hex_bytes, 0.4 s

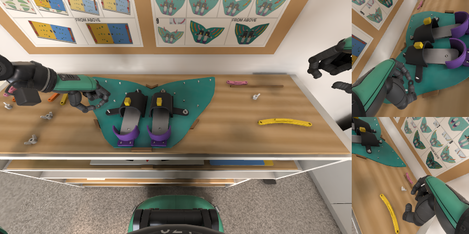R 351 206 240, -1 100 0, -52 0 85, 14, tips 17 26 107, 17 68 108, 7 43 74, -10 40 66, -21 39 59. L -256 332 272, -1 100 -2, -71 -2 -71, 5, tips 17 -32 107, 18 -60 109, 6 -44 64, -10 -42 57, -22 -41 52. Base. Head 0 43. Camera 386, 0 82 57, 100 0 0

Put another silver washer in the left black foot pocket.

800800800800800800DA180080080080080080080080080080080080080080080085F76287B800800800FFF800800800800800800800800800800800800800800800800800800800800
